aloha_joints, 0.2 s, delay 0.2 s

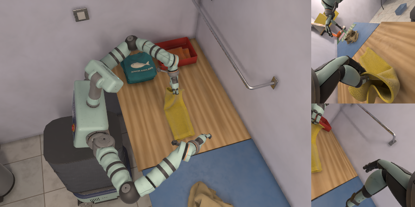R joints 95 100 -61 102 123 -52 11, 602 -324 1032, 28 15 -95, 83 47 32, 81, tips 12 -11 103, 18 89 104, 3 89 106. L joints 113 60 -77 90 141 -76 -13, 570 77 953, 4 8 -100, -8 99 8, 0, tips 13 -35 103, 16 -48 105, 3 -46 103. Torso joints 119. Base. Camera 249 -884 2265, 12 56 -82, 98 -22 0
[1.973, 1.049, -1.343, 1.572, 2.457, -1.331, -0.220, 0.00, 0.013, -0.035, 0.103, 0.016, -0.048, 0.105, 0.003, -0.046, 0.103, 1.664, 1.748, -1.068, 1.775, 2.149, -0.910, 0.193, 1.00, 0.012, -0.011, 0.103, 0.018, 0.089, 0.104, 0.003, 0.089, 0.106, 0.119, 0.000, 0.000, 0.000]

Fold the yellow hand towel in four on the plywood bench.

[2.069, 0.912, -1.403, 1.493, 2.430, -1.351, -0.145, 0.00, 0.016, -0.054, 0.094, 0.016, -0.033, 0.098, 0.004, -0.042, 0.102, 1.664, 1.748, -1.067, 1.775, 2.150, -0.910, 0.193, 1.00, 0.013, -0.011, 0.104, 0.018, 0.089, 0.105, 0.003, 0.089, 0.106, 0.119, 0.000, 0.000, 0.000]
